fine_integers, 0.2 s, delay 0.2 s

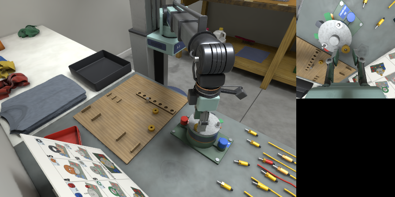R 620 -619 140, -1 0 -100, 67 -74 0, 40. Camera 762 -977 581, -53 51 -68, 73 68 -6
61993,-61915,14028,-29273,-11368,91,3951

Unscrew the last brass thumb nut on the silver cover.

61872,-61946,12118,-29272,-11362,73,3951
